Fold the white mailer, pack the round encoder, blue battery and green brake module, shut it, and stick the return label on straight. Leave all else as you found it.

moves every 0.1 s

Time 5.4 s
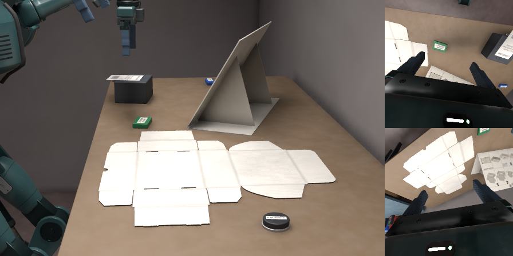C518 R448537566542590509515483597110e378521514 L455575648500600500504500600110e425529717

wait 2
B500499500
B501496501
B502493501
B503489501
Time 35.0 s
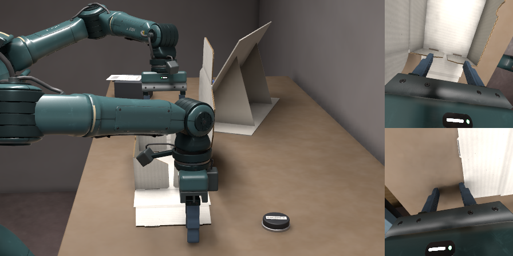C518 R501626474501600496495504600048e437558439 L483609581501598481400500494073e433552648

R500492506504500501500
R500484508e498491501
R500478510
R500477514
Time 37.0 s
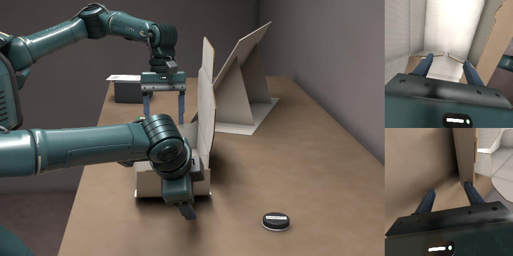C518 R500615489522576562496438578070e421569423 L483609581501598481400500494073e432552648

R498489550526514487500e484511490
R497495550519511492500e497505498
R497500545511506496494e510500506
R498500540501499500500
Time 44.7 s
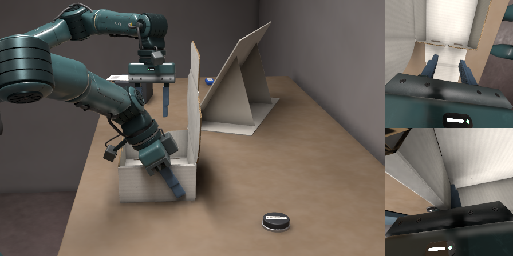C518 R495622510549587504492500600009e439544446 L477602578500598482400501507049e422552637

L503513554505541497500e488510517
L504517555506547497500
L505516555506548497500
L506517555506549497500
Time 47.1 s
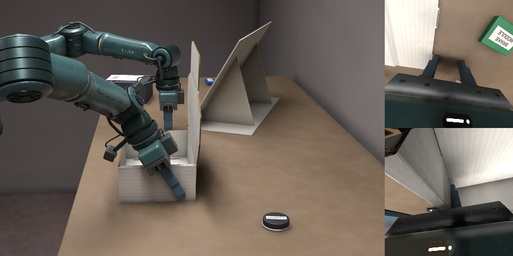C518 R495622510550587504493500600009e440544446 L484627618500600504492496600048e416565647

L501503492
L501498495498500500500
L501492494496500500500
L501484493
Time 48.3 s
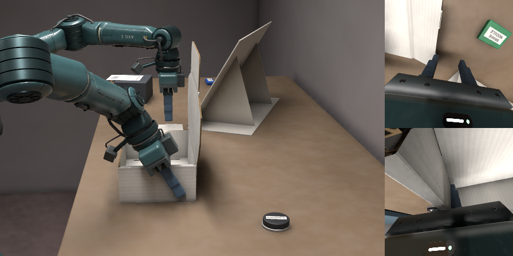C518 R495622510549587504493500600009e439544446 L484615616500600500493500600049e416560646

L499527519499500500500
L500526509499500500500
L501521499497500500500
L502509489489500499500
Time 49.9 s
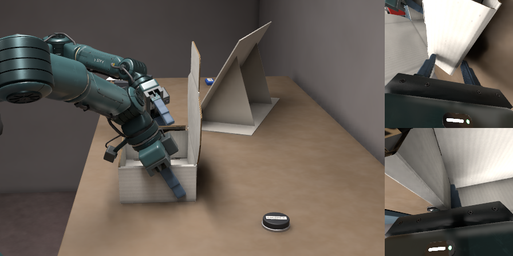C518 R495622510550587504492500600009e439544446 L487611573546558433495577563061e401575657

L503492476517510511493
L502492479519511514500e540473471
L502493481521511516494
L502498487523511518500
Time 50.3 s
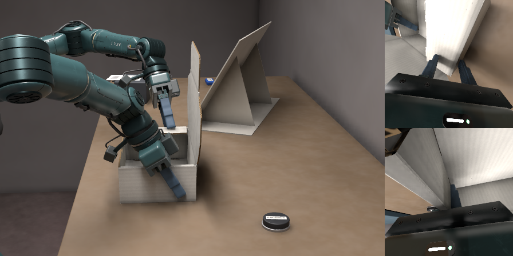C518 R495622510550587504492500600009e439544446 L488608566525580445493558581049e418564645

L502503493523509518500
L501504498514505511500
L501503500505502504500
hold
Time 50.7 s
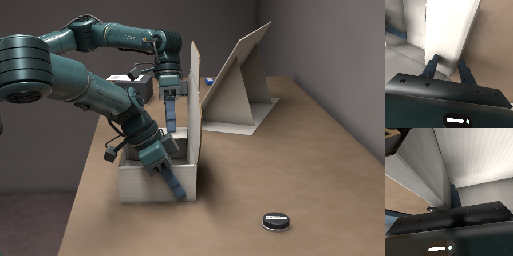C518 R495622510550587504492500600009e439544446 L488609564505593463493538592048e427559633

hold
L501505500507497493493
L501509501515495487488
L501516501517497490500
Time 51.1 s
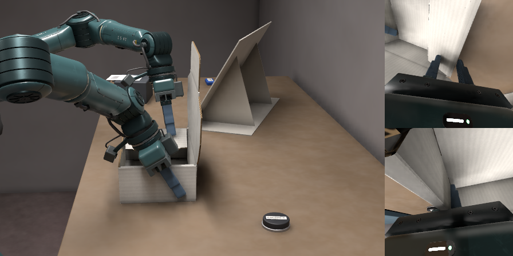C518 R495622510550587504492500600009e439544446 L488611564518595476493526596037e427556633

L501523502517499496494
L501526503515499500500e510495482
L500526502513500501497e510497482
L501523502510500501500
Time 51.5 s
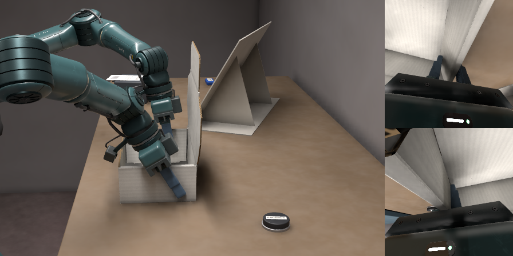C518 R495622510550587504492500600009e439544446 L488621565519598496493505600031e431553626

L501519502507500501497
L501512503504500500500
L500508505502500500490
L500506507501500501490
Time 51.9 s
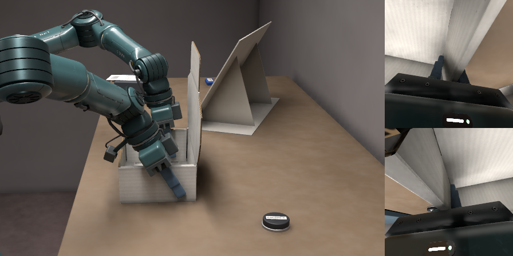C518 R495622510550587504492500600009e439544446 L488623565520598499493502600025e432554624

L500504508502500501490
L500503508503500501490
R501508500 L500502507503500501490
L500502504502500501491
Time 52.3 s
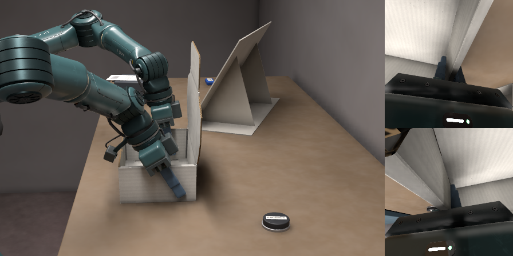C518 R495622510550587504492500600009e439544446 L488623567519598500493501600011e431554625

L501502503502500501493
L501502500501500501495
L501502500500500500495
hold
hold
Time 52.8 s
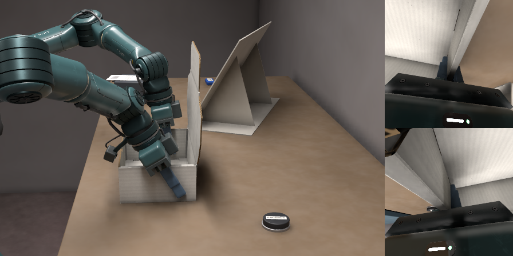C518 R495622510550587504492500600009e439544446 L488623567519598501493500600009e431554625

L503504500501500494500
L505506500502500487500
L506508500502500482500
L506511500502499482504
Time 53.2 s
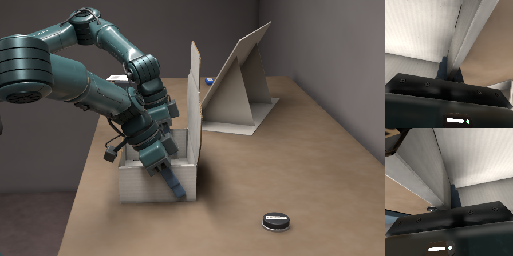C518 R495622510550587504492500600009e439544446 L489623567530595502493500600009e430552626

L504513500501499484500
R501508500500500498509 L503514500501500486509
R501510500 L501513499500500491500
R502511499
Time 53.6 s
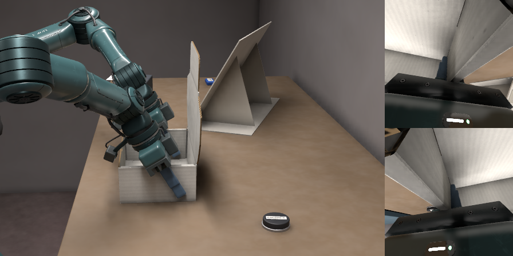C518 R495622510550587504492500600009e439544446 L491623567549587504493500600010e429552628

R502512499 L499512499
hold
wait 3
R501512499499500498512 L499512500501500497512
R501512499497500498500 L499512500504500497500
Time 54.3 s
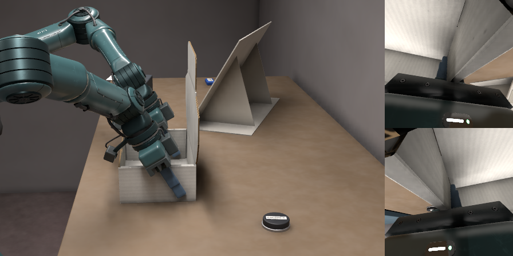C518 R495622510550587504492500600011e439544446 L491623567549587504493500600014e429552628

R502512498494500498515 L499511501507500497512
R502512497491500497500 L499511501509500498500
R502512498489500497500 L499512501511500498500e508496484
R502512500493500497500 Le507497486
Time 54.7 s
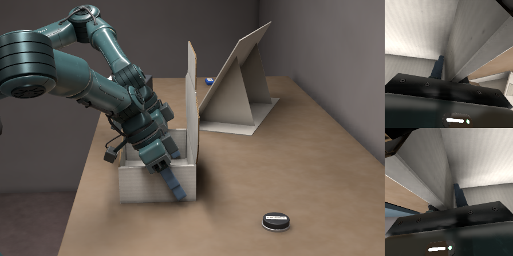C518 R495622508550586495492511599026e440543450 L491623569549587512493489599026e430550624

R502510502498500497504 L499510497503499497504
R501501504506501498500 L499501496495499497500
R501492505512501499500 L499491494488499497500
R501490503509501498500 L501489497491499496500
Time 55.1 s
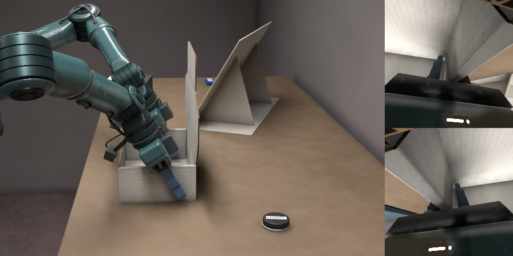C518 R496621509550587502492503600030e439543446 L490622567549587506493497600030e429550627

R501493502
hold
R501500500
hold
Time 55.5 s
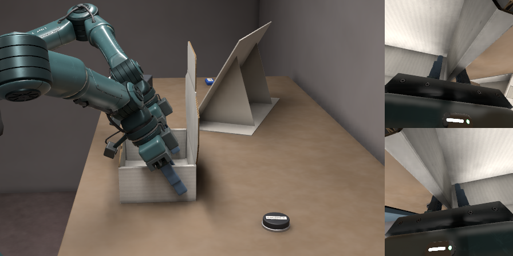C518 R496619510551586504492500600030e439543445 L491620567551586504493500600030e428550628

hold
L499501500
hold
L499500501
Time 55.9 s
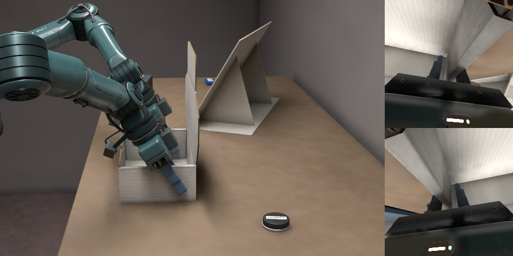C518 R496619510551586504492500600030e439543445 L490620567551586504493500600030e428550628

L500500501
hold
hold
R500478500 L500480500
R501455500500500500540 L499459500499499500500
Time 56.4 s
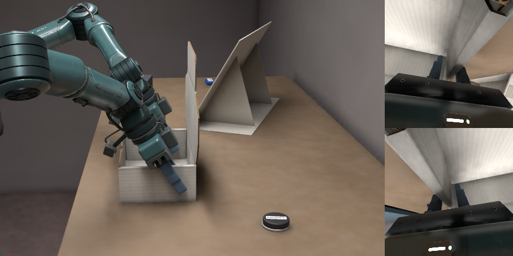C518 R496616510551586504492500600030e438541445 L491617567551586504493500600030e427549629

R503444496500500500540e484478494 L495450502497496502500
R506451490500499500540e485484490 L491455506495492504500
R506470475500498499535e484494478 L481464513493489506500
R500489460500498499500 L470475520492486507500
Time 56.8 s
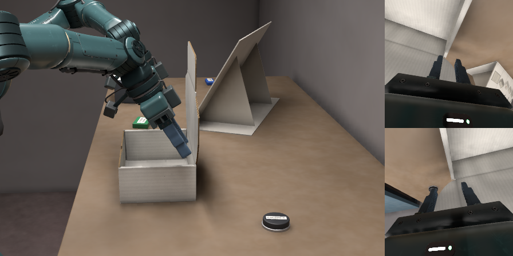C518 R498597507552585505491500600058e431535439 L488599569548588503484505599030e420541633

R488497453500498499500 L462486525491485507500
R477500453500499499500 L459494528491485507500
R471500455500499498500 L458499529491485508500e467507530
R472500456500498499500 L458500528491485508500e465509529
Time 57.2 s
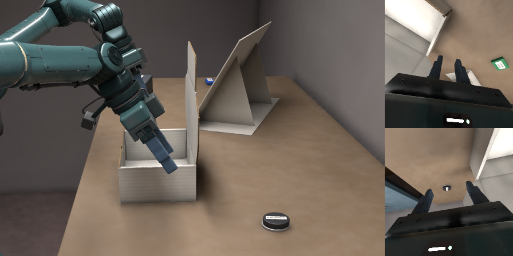C518 R489595484554584507488500599080e418540420 L469593582537593500460516590030e407543645

R487501459500498499500e470525465 L458500528491485508500e464514529
R507501466500499499500e484523479 L458500529490484508500e462518527
R529502485500499500500e507508501 L459500528491485508500
R546500503500498499500e526495519 L461500526492486508500
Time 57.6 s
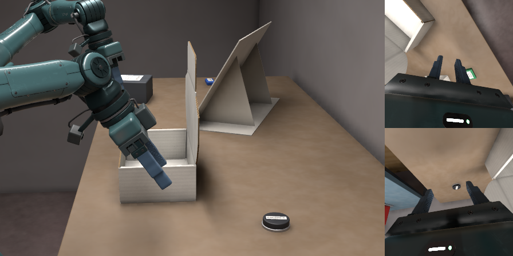C518 R491595471555583509485499599080e411548411 L451592594527596494439522576030e391550657

R553500513e534491528 L476501517495491505500
R553500515500499498500e534494531 L492502506498497502500
R554501515500498498500e534499533
R554500516500498498500e534503535
